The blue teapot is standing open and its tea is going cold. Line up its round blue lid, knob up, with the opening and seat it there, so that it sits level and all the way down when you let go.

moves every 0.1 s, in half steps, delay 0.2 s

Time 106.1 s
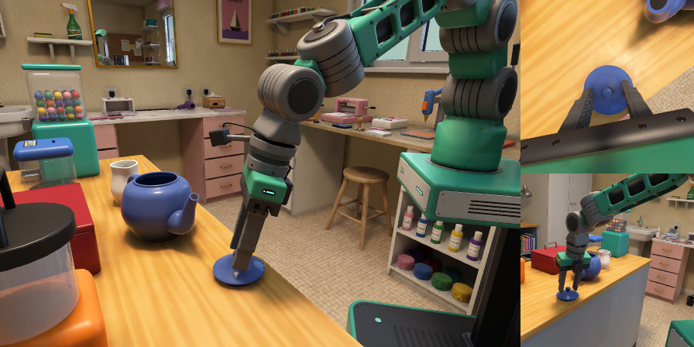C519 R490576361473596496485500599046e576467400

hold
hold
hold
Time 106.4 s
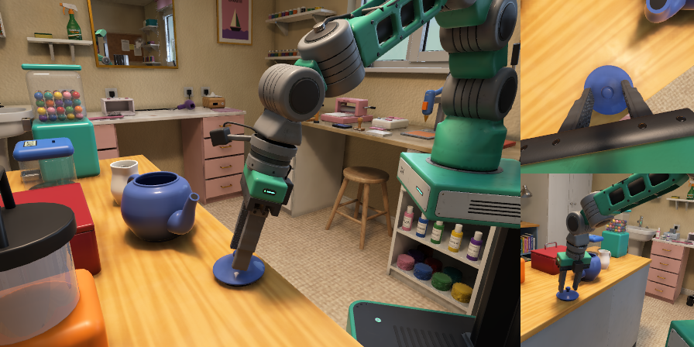C519 R490576361473596496485500599046e576467400

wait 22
R496502498500500500460
R496502498500500500460
R497502497500500500460
R497504497
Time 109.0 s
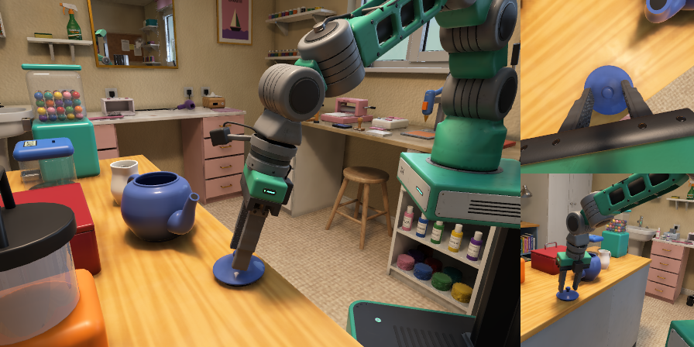C519 R490576361473596496485500599046e576467400

hold
R496504498502500501462
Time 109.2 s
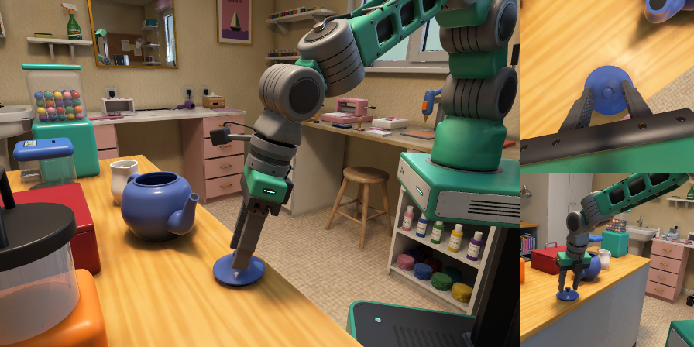C519 R490576361473596496485500599043e576467400

hold
hold
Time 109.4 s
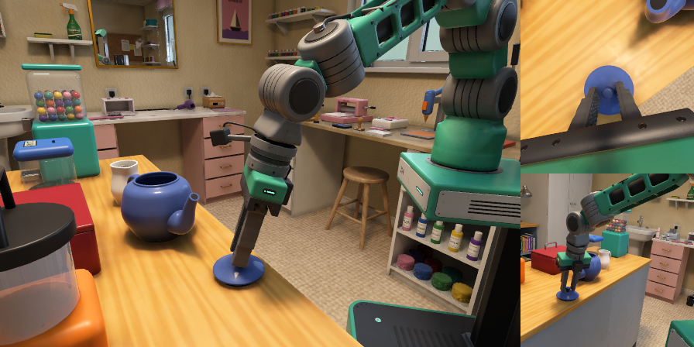C519 R490576361472596496485500599025e576467400

hold
hold
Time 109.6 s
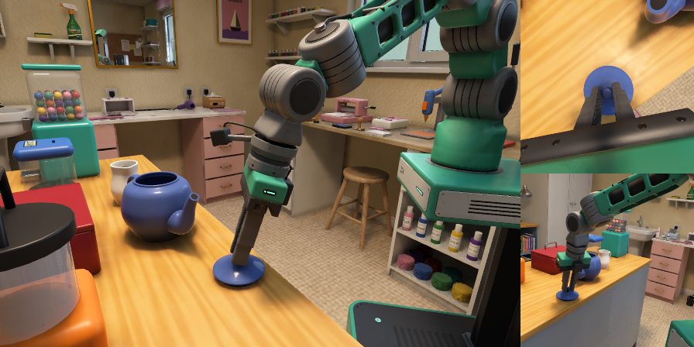C519 R490576361472596496485500599019e576467400

R496498498
R496482498
R496460500
R496436505
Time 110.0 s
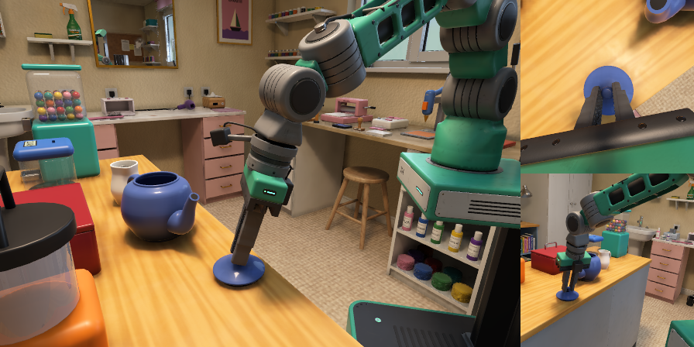C519 R490576361472596496485500599019e576467400

R493420510501500498500
R486408516
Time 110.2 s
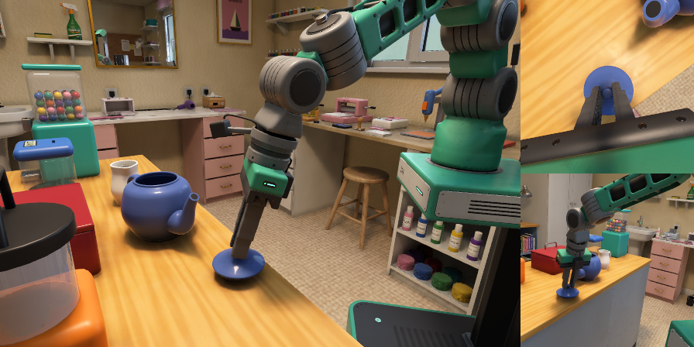C519 R490572361472596496485500599019e578465401

R477404523
R466408533
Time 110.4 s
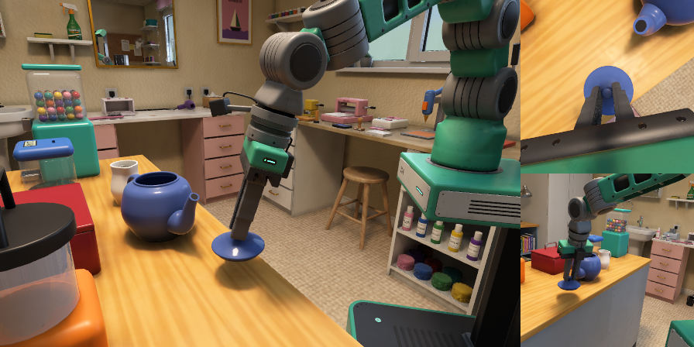C519 R490563362472596496485500599019e580461403

R452418540
R436436546
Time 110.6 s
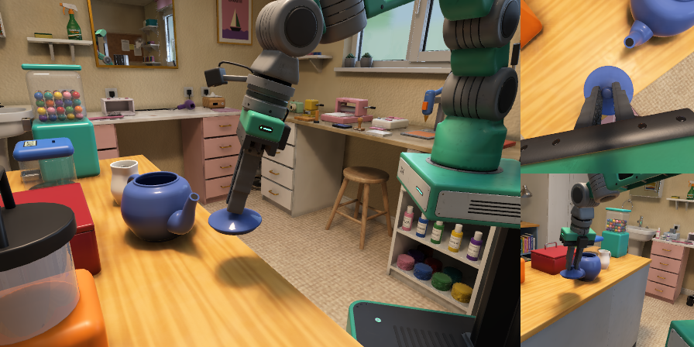C519 R488553365472596496485500599019e581458405

R425450552
R416468557
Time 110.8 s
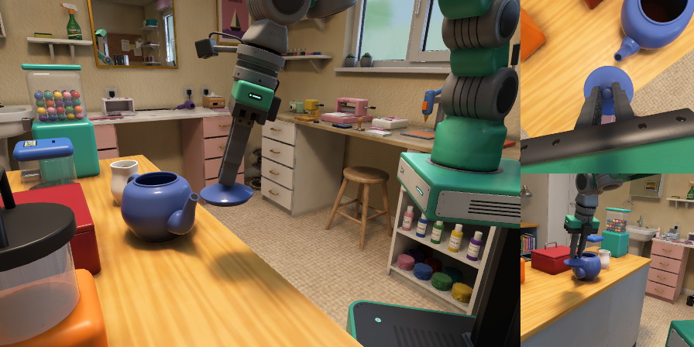C519 R484544369473596496485500599019e581457407

R412480557
R407494558
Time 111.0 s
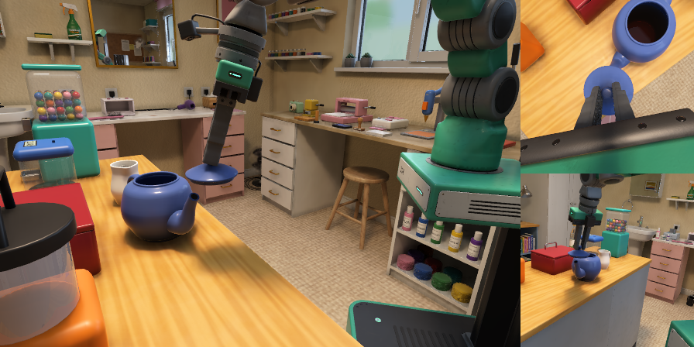C519 R476538375473596496485500599019e577459409

R410502557
R419510550
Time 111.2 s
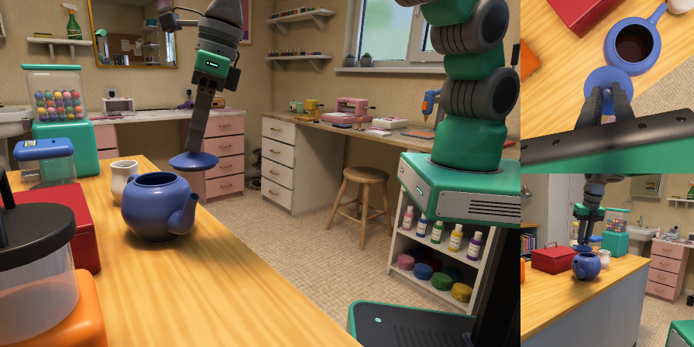C519 R468536381473596496485500599019e571463410

R430512539
R443512530
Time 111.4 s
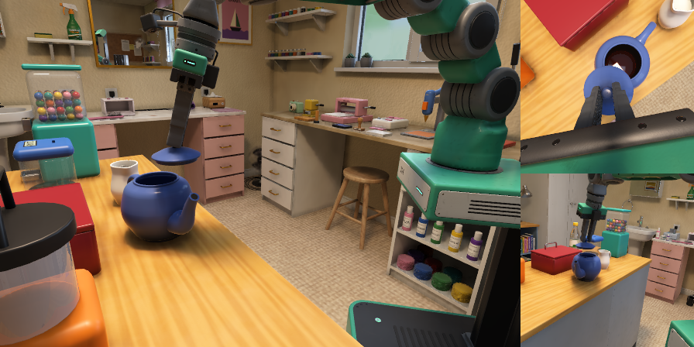C519 R459536388474596496485500599019e564469411

R458508521
R477504507499500502500
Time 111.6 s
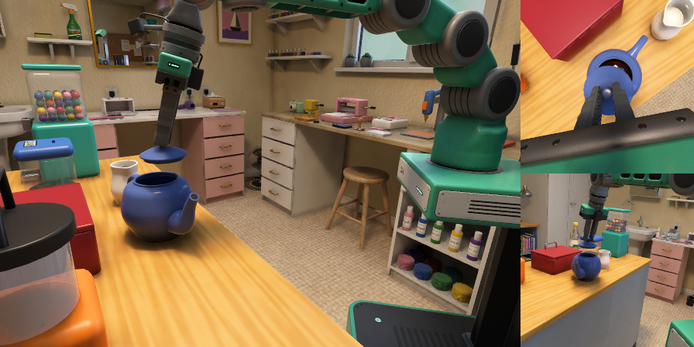C519 R452537392473596496485500599019e558476412

R487500499
hold
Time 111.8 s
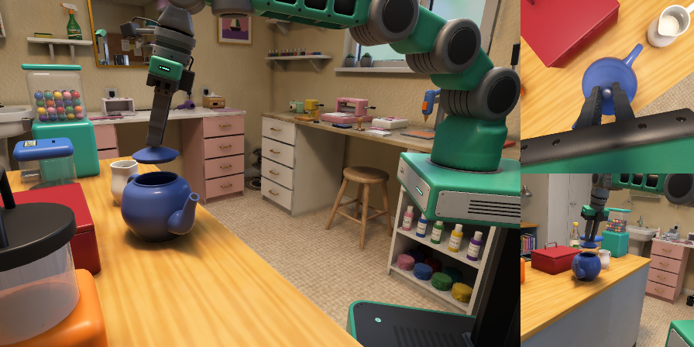C519 R448538395473596496485500599019e555480413

hold
hold
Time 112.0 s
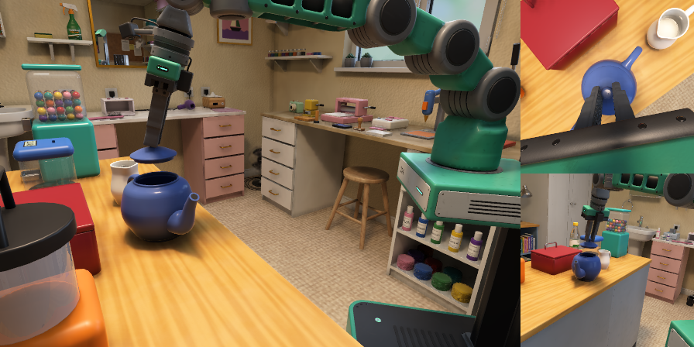C519 R447538395473596495485501599019e555481413

hold
R496516494
R499530488
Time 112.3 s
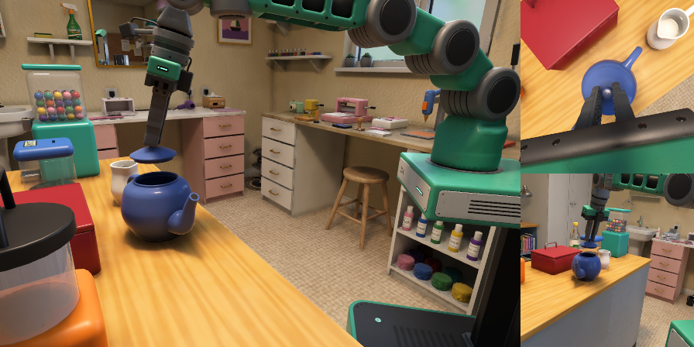C519 R447538395473596495485501599019e555481413

R499538488
R496538494502500501500
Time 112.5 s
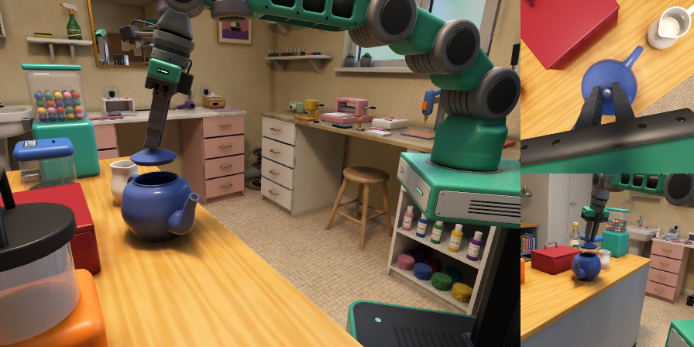C519 R448540395473596495485501599019e555480413

R496536498
R496530498
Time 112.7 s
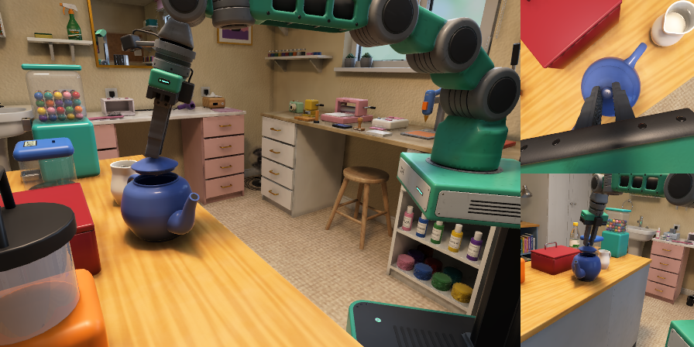C519 R448544394473596495485500599019e556480413

R495520498
R495514498
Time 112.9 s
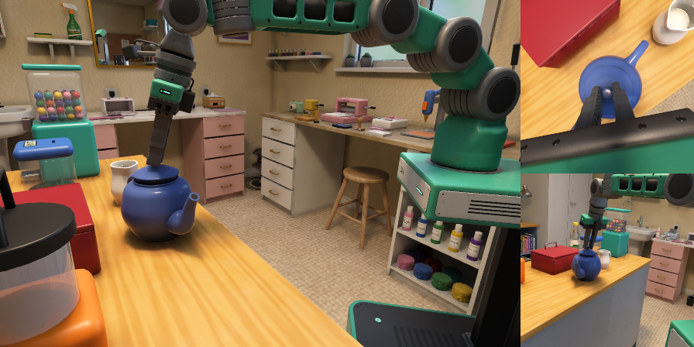C519 R448547394472596496485500599019e556480413

R495510498
hold
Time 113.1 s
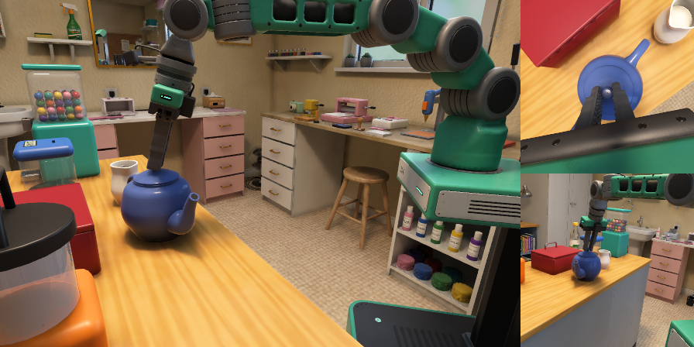C519 R448549394472596496485500599019e556480413

hold
hold
hold
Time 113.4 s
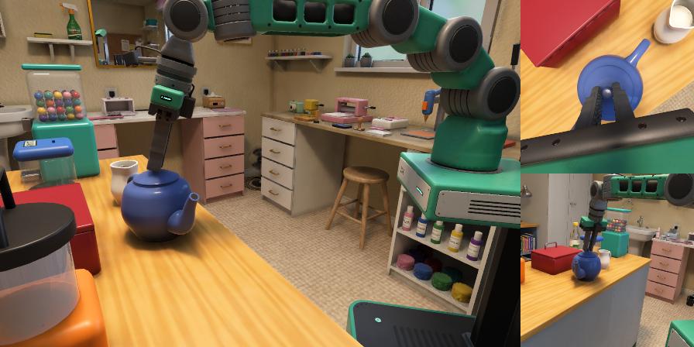C519 R448549394472596496485500599019e556480413

R495506498500500500510
R495504498500500500522
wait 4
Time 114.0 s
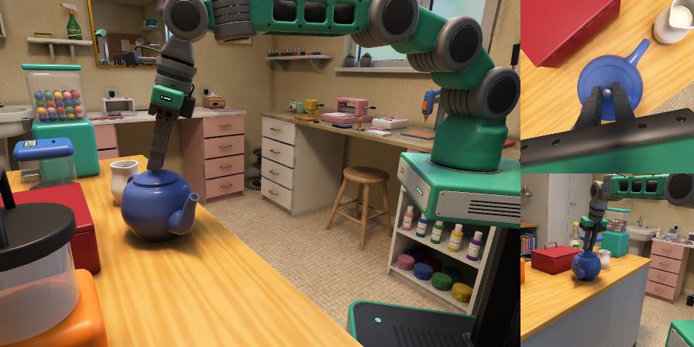C519 R448549394472596496485500599021e556480413

hold
R495498498
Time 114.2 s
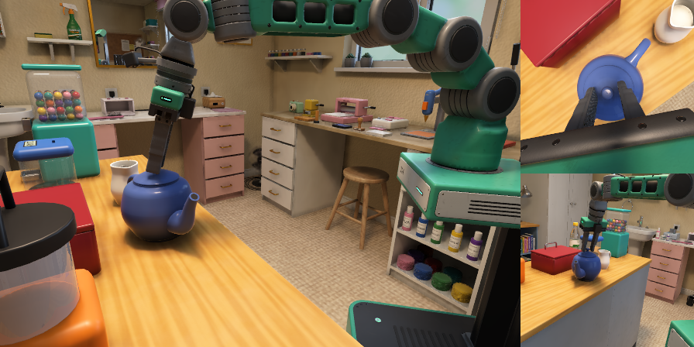C519 R448549394472596496485500599039e556480413

R496478498
R496454498
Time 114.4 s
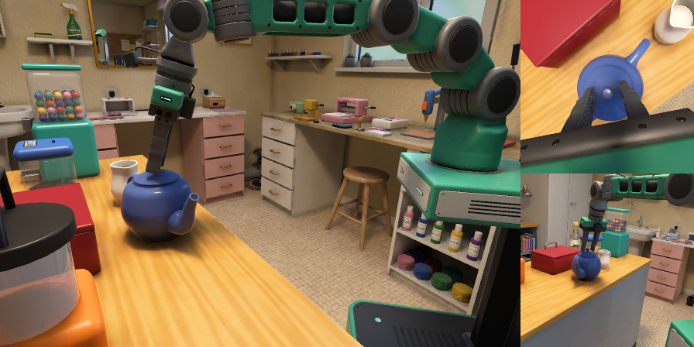C519 R448549394472596496485500599041e556480413

R503428499
R507418499
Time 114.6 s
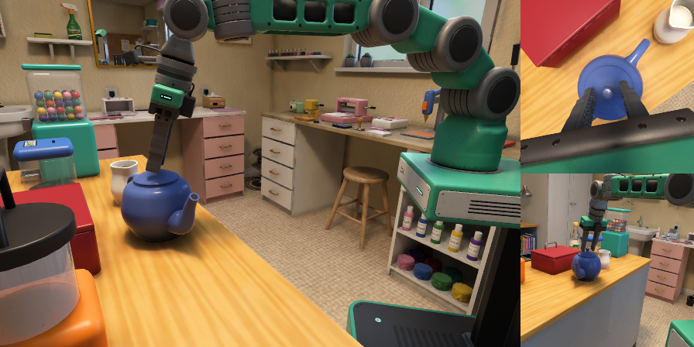C519 R448548394472596496485500599041e556480413

R511422500
R511440500
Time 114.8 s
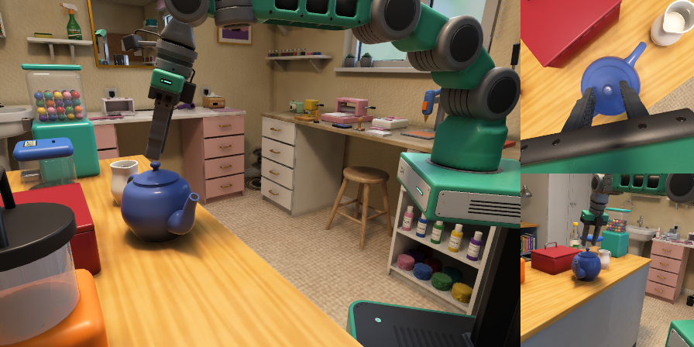C519 R449540394472596495485500599041e557478413

R505470498
hold
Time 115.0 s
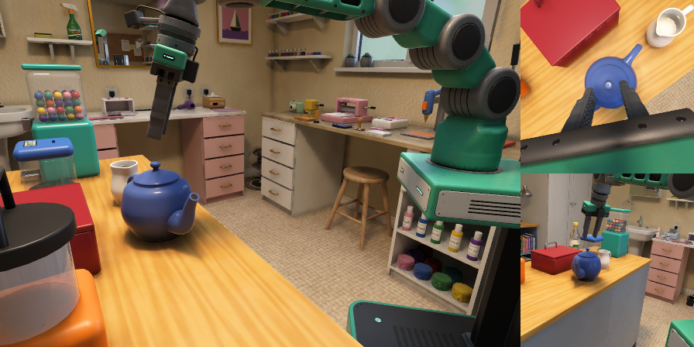C519 R450531394472596495485500599041e558475413

R493502497
hold
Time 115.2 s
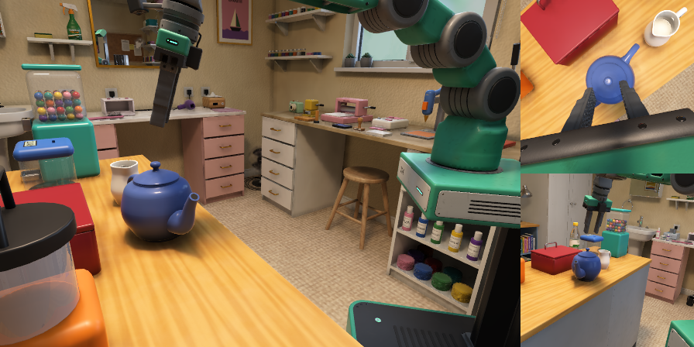C519 R452527394472596495485500599041e559473413

hold
hold
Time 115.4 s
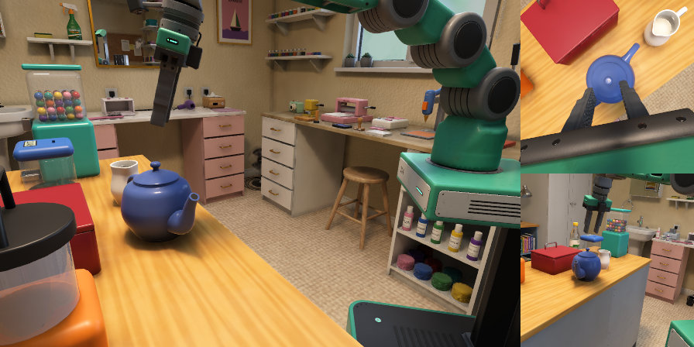C519 R452527394472596495485500599041e559473413

hold
hold
